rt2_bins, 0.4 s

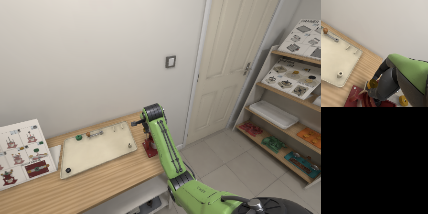R 608 -199 1051, 2 -1 -100, 99 -14 2, 9, tips 14 30 124, 16 63 125, 7 45 70, -10 42 62. Base. Camera 127 -41 1581, 71 -36 -61, -46 -89 0

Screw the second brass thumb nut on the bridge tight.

0 128 128 128 128 128 128 212 124 116 130 127 140 130 128 128 128 128 128 128 128 128 128
